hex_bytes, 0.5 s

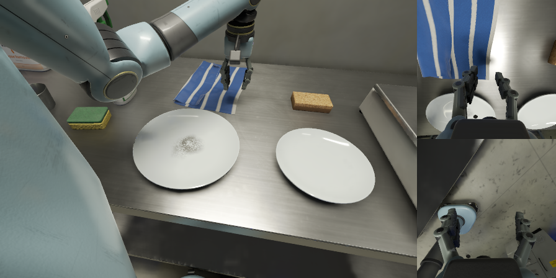R 573 400 -170, 0 100 0, 58 0 -81, 104. L 80 317 513, 4 100 5, 97 -2 -24, 38. Camera 1289, 0 73 68, 100 0 0

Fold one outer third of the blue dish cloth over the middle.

80080080080080080000072C84682183D76E87DA2C
